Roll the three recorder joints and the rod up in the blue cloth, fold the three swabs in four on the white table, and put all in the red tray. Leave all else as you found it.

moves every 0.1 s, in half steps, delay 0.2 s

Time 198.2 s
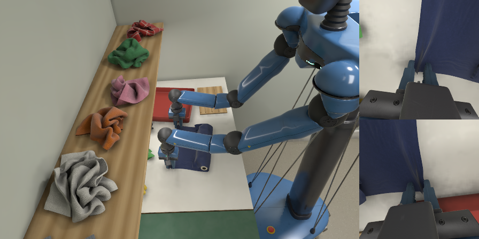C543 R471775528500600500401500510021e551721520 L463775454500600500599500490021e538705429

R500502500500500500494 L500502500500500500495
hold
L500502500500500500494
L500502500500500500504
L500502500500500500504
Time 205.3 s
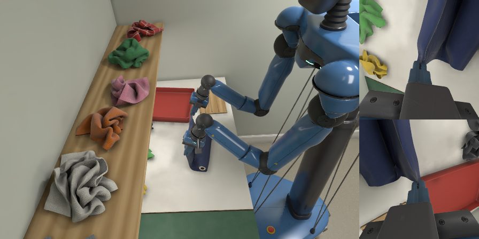C543 R494747525460592504409460509002e586735517 L486747452460592504591540490002e574730421

R543502496500500506500 L541502496500500508500
R543506496499500504500 L541506496
R543510496501500504500 L543510496501500502500
R543514496 L543514496501500502500
R541518496501500502500 L541518496501500504500
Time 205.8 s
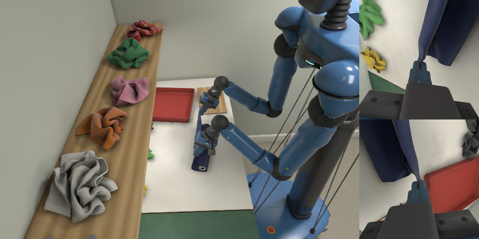C543 R505747524453588505413452509002e602736515 L497747451452588505587548491002e587734416

R537520497499500502500 L537520497
R532524497 L532522497
R528526496499500498500 L528526496499500498500
R526528496 L526530496
R524530497501500498500 L524530497499500496500
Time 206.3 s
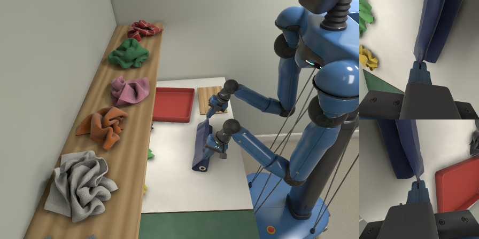C543 R516752523451587505414450509002e617735514 L508752450451587505586550491002e599736410

R518524499501500496500 L518524499
R513516500 L512516499499500496500
L506508500
R502502499
L500500500
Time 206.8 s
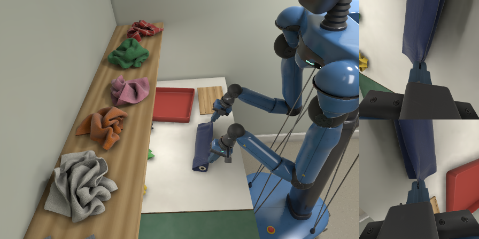C543 R522759522453588505412453509002e625733514 L514759449453588504588547491002e604736407

R500500500
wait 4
R500500500
hold
hold
R504504501501500502500 L502504499501502504500
R508510500499502504500 L506510500502502506500
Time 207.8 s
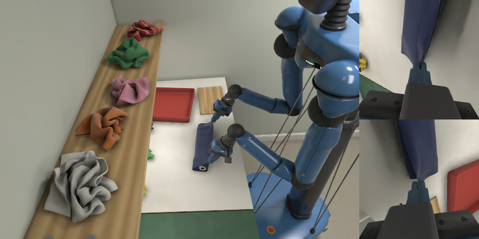C543 R522759522453588505412453509002e625733514 L514759449453588504588547491002e604736407

R514518498500502506500 L510518499502502506500
R518524497500502506500 L512522499500502506500
R516524497500502506500 L510526499500502506500
R512524499502502506500 L508526500502502506500
R506524500502502506500 L504524499502500506500
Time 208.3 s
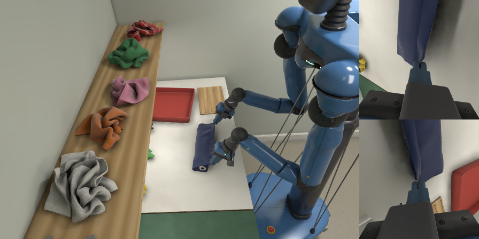C543 R525764522449586506415449510002e632731514 L516764449449586506585551489002e609736404

R504524499500500506500 L500522500502500506500
R502522499 L498522501501500504500
R502522499501500504500 L498522499499500504500
R500516500502500506500 L498516499500500506500
R500510500 L500510500
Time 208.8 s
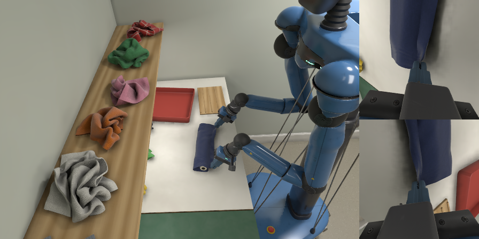C543 R526771522445583507417445510002e638729514 L516770449445583507583555490002e613735401

R500504500501500502500 L500504500501500502500
R500502500501500502516 L500502500500500500516
R502500501 L502500499500500500500
R504498501 L504498499
hold
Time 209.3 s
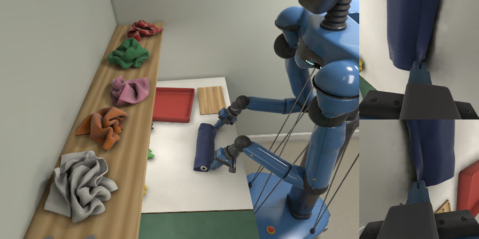C543 R526773522443582507419442510002e640728514 L516773449443582507581557490002e615735400

hold
hold
hold
hold
hold
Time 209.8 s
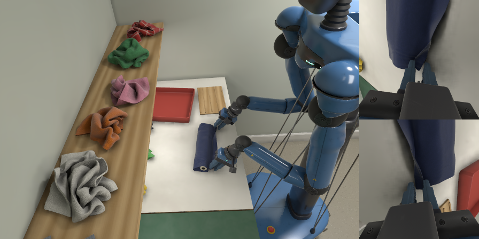C543 R527773522443582507419442510018e640728514 L517772449443582507581557490018e615735400

R508498500498500494500 L506498500
R516498499497500490500 L514498498
R523500500499500490500 L522500498
R529500498499500490500 L529500498
R526498496499500490500 L530500497
R518496497499500490500 L528496496
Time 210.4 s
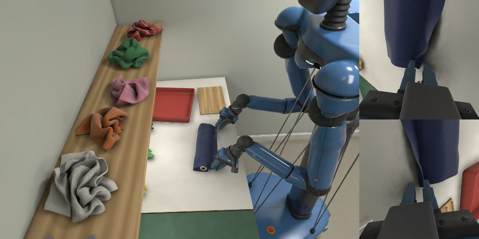C543 R530772522448585506416447511018e641727513 L519772449443582507581557490018e617735398

R509490495499500488500 L527488494
R500480494498500486500 L523478493
R498470492498500486500 L520472490
R497468490498500486512 L515470487499500498503
R492472488499500488500 L506474486500498494500
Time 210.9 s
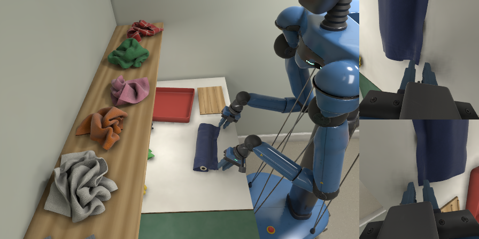C543 R534770520457590505411457511018e638728514 L527770447443582507581557490018e622733393

R489476484499500490524 L499478482499494488507
R483478478499500490500 L493480475500494485500
R478480473500500492537 L489482470500494485511
R474480470500500492500 L488482466497494484500
R471480467499500490524 L487482464497494484504
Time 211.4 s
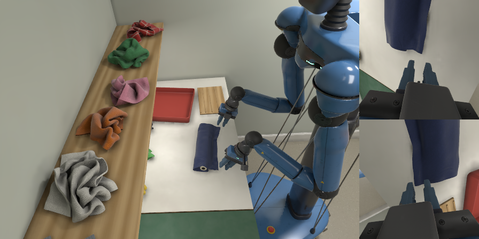C543 R531762516468595504406468512036e624733517 L528762441450587505586550493029e621734397

R468484463497500490500 L487486464500494485500
R468488463497500490512 L488488466500494485503
R469490465500500492500 L489488470498494486500
R468494468500500492505 L490490474497494484504
R466500468498500492500 L492494481499494484500
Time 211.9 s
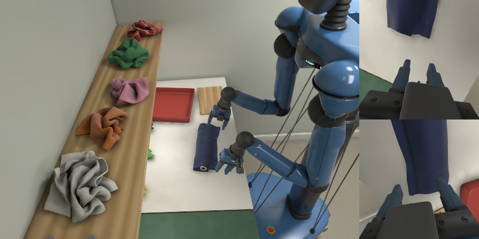C543 R524758507476597503404476512080e609736517 L525758433462593502592538497036e615735403

R466506468498500492505 L495496489498494486500
R463510467498500492500 L496498495500496492500
R464512469498500492504
R472510475500500492500
R480506483500500494500
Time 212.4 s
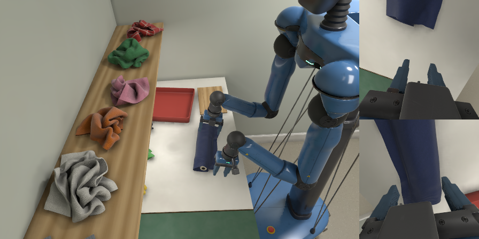C543 R514758498483599502402483513090e594736513 L523757428474597500597526501040e606736407

R491502492
hold
R500500500
hold
hold
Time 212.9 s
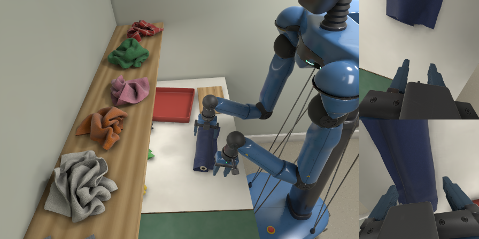C543 R509760494488599502402488513094e587735511 L523757428474597500597526501040e606736407

R500504500499500498500
R498510501499500496500
R496518501499502496500
R495522504499502496500
R495524504499500496500
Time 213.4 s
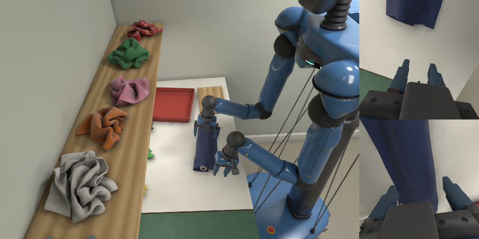C543 R509763494490599501401490513094e586735512 L523757428474597500597526501040e606736407

R496524501498500494500
R498522499500500494500
R498520499501500496500
R500520500499500496500
R500518500499500496500
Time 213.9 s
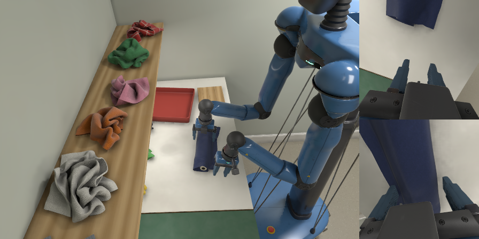C543 R508769494495600501401495514094e585734511 L523757428474597500597526501040e606736407

R500514500500500494500
R500510500
R500504500499500498500
hold
hold
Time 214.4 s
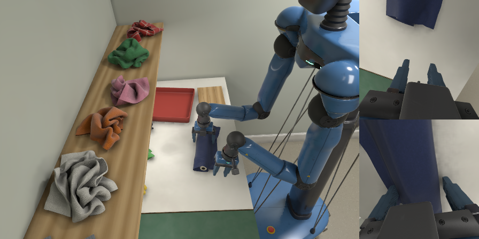C543 R507773494499600500401499514094e584734511 L523757428474597500597526501040e606736407

R498500501500500500492
R496500501
R496500501
R496500501
hold
R498498501500500500492
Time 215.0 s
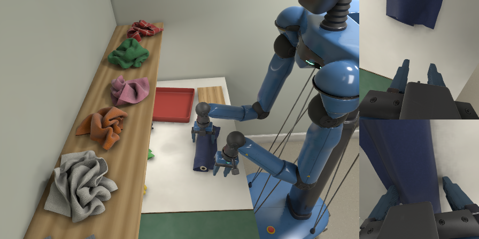C543 R507773495499600500401499514085e583734511 L523757428474597500597526501040e606736407

hold
R500500500500500500492
hold
R502500499500500500492
hold
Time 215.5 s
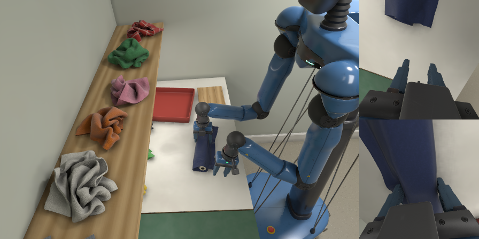C543 R506773495499600500401499514069e583734511 L523757428474597500597526501040e606736407

R500502500500500500492
hold
R500500500500500500492
hold
hold
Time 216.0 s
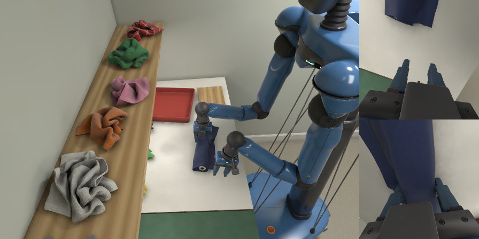C543 R507772495499600500401499513063e583734511 L523757428474597500597526501040e606736407

hold
R500498500501500502500
R500496500499500504500
R500492500500500506500
R500488500502500506500
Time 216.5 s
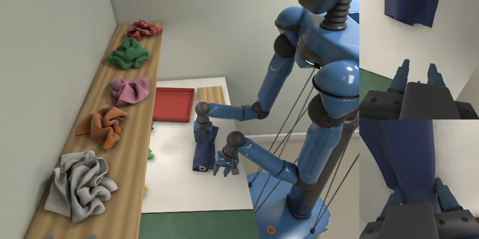C543 R507772495498600500401498513063e583734511 L523757428474597500597526501040e606736407

R500484500502500506500
R502484499
R502486499499500504500
R500486500500500506500
R500488500
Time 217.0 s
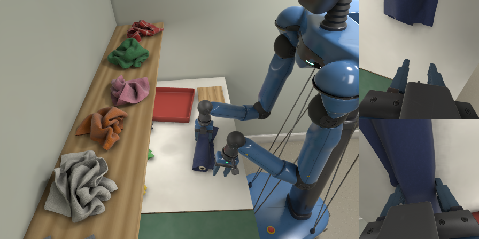C543 R507769495494600501401494513063e585734511 L523757428474597500597526501040e606736407

R499490498499500504500
hold
hold
hold
hold
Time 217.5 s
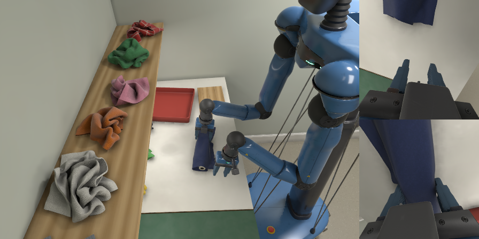C543 R507767495490599501401490513063e586735512 L523757428474597500597526501040e606736407

hold
R500502500499500498490
R500506500499500496500
R500510500498500494500
R502514499500500494500
R502516499500500494500
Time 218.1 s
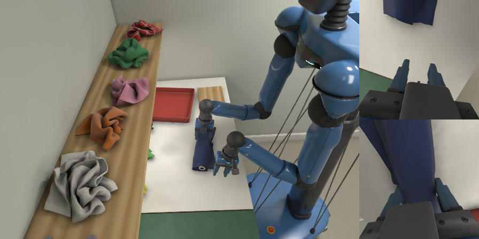C543 R507768495491600501401491513063e585735512 L523757428474597500597526501040e606736407

R502516501498500494500
R501512502498500494500
R500510500500500494523
hold
hold
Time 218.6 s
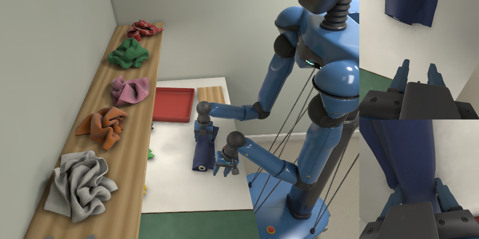C543 R507772495497600500401497514063e584734511 L523757428474597500597526501040e606736407

hold
hold
hold
hold
R499496498
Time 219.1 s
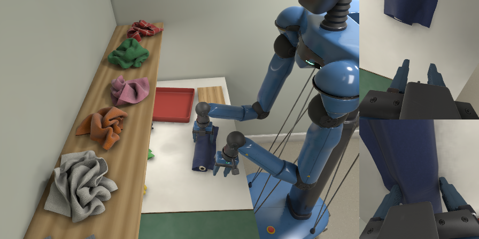C543 R507772495499600500401499513086e583734511 L523757428474597500597526501040e606736407

R501494496501500502500
R502494491
R501494489501500502500
R500496485
R499498482
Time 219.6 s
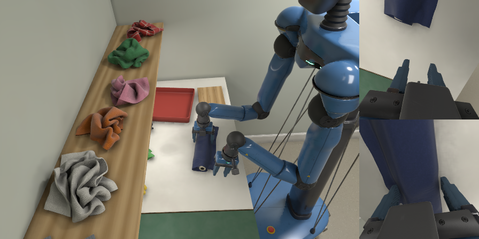C543 R507772493498600500401498513086e583734511 L523757428474597500597526501040e606736407

R497500476
R496502474
R496502480
R498500486
R500502492
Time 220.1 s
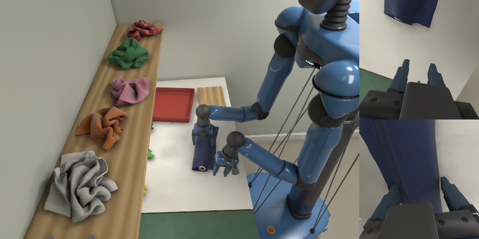C543 R506771488498600501401497513086e582734509 L523757428474597500597526501040e606736407

R499504496499500498500
R498504501
R498504501499500498500
hold
hold
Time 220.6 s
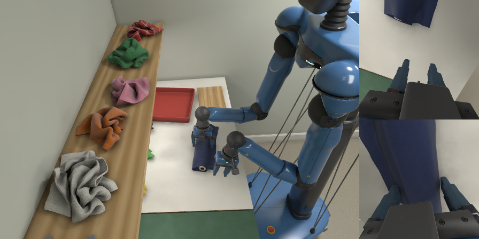C543 R506772486498600500401498513086e581733509 L523757428474597500597526501040e606736407

R502500499500500500460
R502500499500500500460
R500500500500500500460
hold
R500500500500500500460
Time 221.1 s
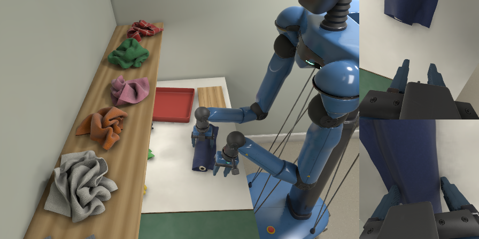C543 R506773486499600500401499513086e580733509 L523757428474597500597526501040e606736407

R500500500500500500490
R500502500500500500490
R500502500500500500490
R500502500500500500490
hold
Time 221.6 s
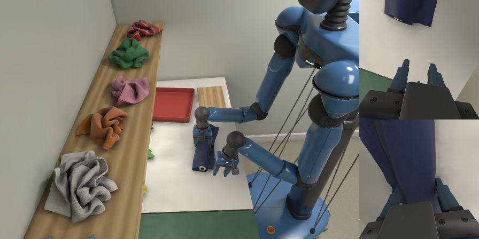C543 R506772486499600500401499514064e580733509 L523757428474597500597526501040e606736407

hold
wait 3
R502498499501500502500
R502496499499500504500
R500492500499500504500
R501486502502500506500
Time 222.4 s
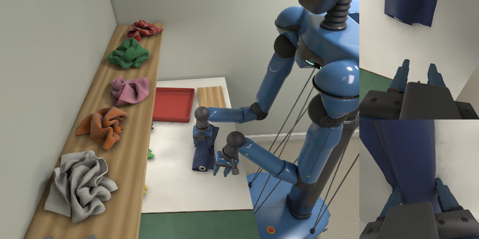C543 R506772486499600500401499514064e580733509 L523757428474597500597526501040e606736407

R500482500502500506500
R500482500499500504500
R500484500499500504500
R502484499502500506500
R502486499502500506500
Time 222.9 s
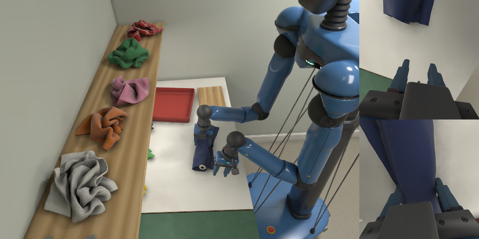C543 R506769486494600501401494514064e582734509 L523757428474597500597526501040e606736407

R500492500499498504500
R500496500
hold
hold
hold
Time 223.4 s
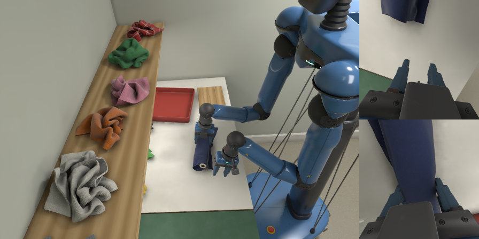C543 R506767486490599501401490513064e584734509 L523757428474597500597526501040e606736407

R500496500501500504500
R500492500502500506500
R502488499500500506500
R504486499500500506500
R504484501500500506500
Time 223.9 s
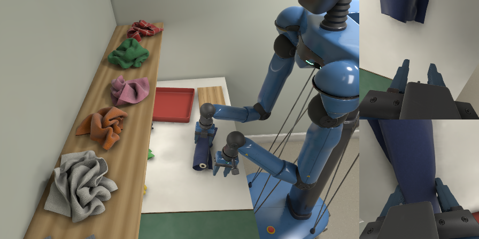C543 R506766486488599502402488513064e584734509 L523757428474597500597526501040e606736407

R502482501500500506500
R502482499502500506500
R502484499502500506500
R502488499500500506500
R502492499500500506500
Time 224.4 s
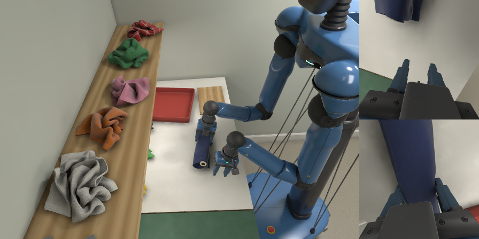C543 R506762486482598502403482513063e587735510 L523757428474597500597526501040e606736407

hold
R502496499501500502500
R500496500
hold
hold
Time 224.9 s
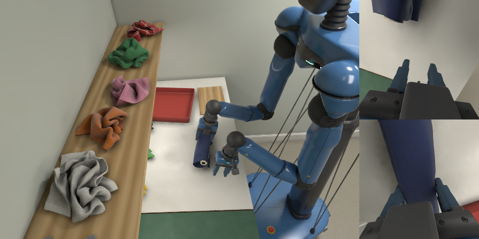C543 R507760486478597503403478513063e588735510 L523757428474597500597526501040e606736407

hold
hold
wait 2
R502496501500500508500
R502490501502498514500
R505484503503498516500
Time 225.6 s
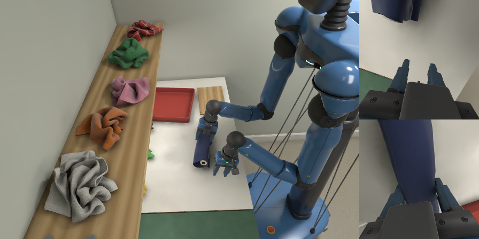C543 R507760486477597503404477513063e588735510 L523757428474597500597526501040e606736407

R506482505501498516500
R507486504501498516500
R510490505501498516500
R514496511501496510500
R519500515
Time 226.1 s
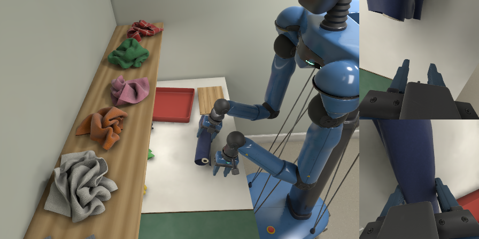C543 R508757487462592504408462510063e596736513 L523757428474597500597526501040e606736407

R527508519500496500500
R534512523500494500500
R534512523
R534512523500496500500
R532512522501496496500
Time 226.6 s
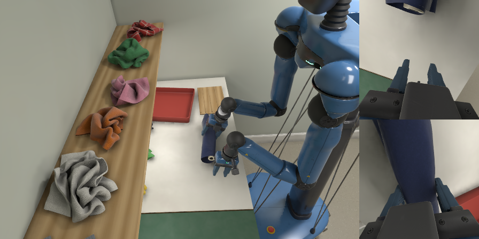C543 R516759492460591502409459506063e609736518 L523757428474597500597526501040e606736407

R530512518500496494500
R530512518500496492500
R530512518500498492500
R528510517501498489500
R525510515501496489500
